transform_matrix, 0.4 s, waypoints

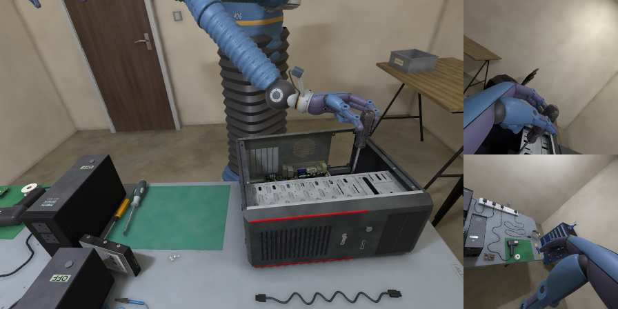R 870 12 628, 0 0 -100, 100 0 0, 116, tips 15 -27 139, 23 111 142, 6 111 142, -11 112 137. L 495 879 311, 29 93 -21, 95 -30 -3, 30, tips 15 -19 145, 24 -63 142, 7 -63 142, -10 -36 58. Camera 1057 1096 598, -50 -67 -55, -76 64 -9
right matrix: -0.001 1.000 0.005 0.870 1.000 0.001 -0.003 0.012 -0.003 0.005 -1.000 0.628; gripper: 0.116; thumb: 0.015 -0.027 0.139; index: 0.023 0.111 0.142; middle: 0.006 0.111 0.142; ring: -0.011 0.112 0.137
left matrix: 0.092 0.953 0.288 0.495 0.196 -0.301 0.933 0.879 0.976 -0.029 -0.214 0.311; gripper: 0.030; thumb: 0.015 -0.019 0.145; index: 0.024 -0.063 0.142; middle: 0.007 -0.063 0.142; ring: -0.010 -0.036 0.058

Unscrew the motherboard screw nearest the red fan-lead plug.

right matrix: -0.001 1.000 0.004 0.871 1.000 0.001 -0.003 0.013 -0.003 0.004 -1.000 0.627
left matrix: 0.052 0.994 0.093 0.495 0.219 -0.102 0.970 0.880 0.974 -0.030 -0.223 0.283; gripper: 0.014; thumb: 0.016 -0.035 0.145; index: 0.022 -0.054 0.139; middle: 0.006 -0.051 0.137
